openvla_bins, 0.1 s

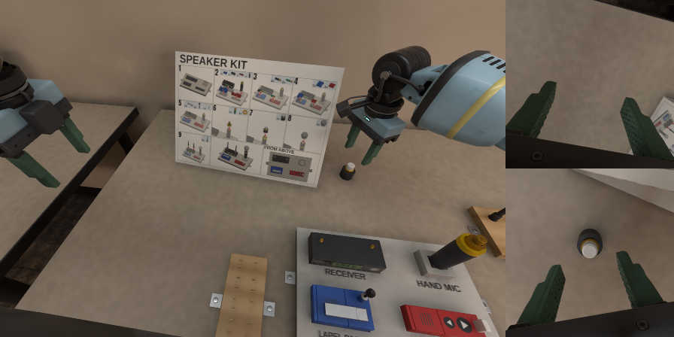R 270 -43 552, 0 66 75, -35 -70 62, 56. L -319 -10 369, 0 66 75, 13 -74 66, 69. Base. Camera 481, 0 -66 -75

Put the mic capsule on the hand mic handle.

128 133 133 128 128 128 129 128 128 128 128 128 128 160 128 128 128
